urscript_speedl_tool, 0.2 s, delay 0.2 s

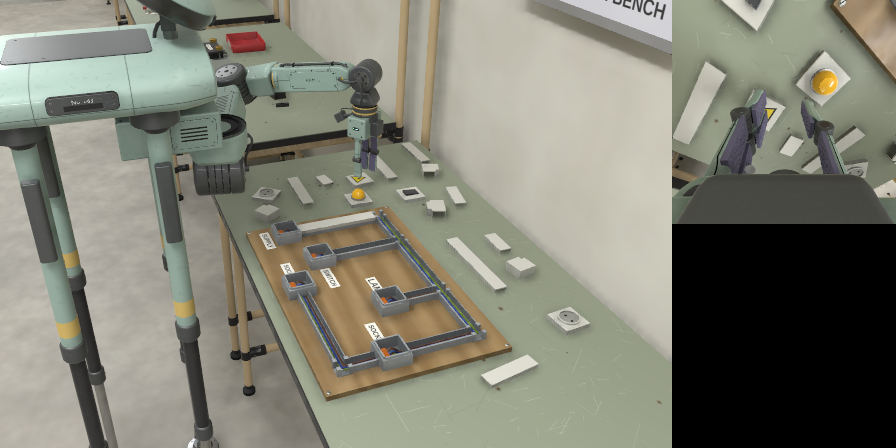R 72 806 1626, 0 100 -1, -54 -1 -84, 42. Base. Camera 876, 0 52 86, 100 0 0

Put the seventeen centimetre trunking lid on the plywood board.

speedl(in_tool([-0.127, -0.230, 0.016, -0.04, -0.02, 1.08]), a=5)
rq_move(166)
set_base([0.000, 0.000, 0.00])
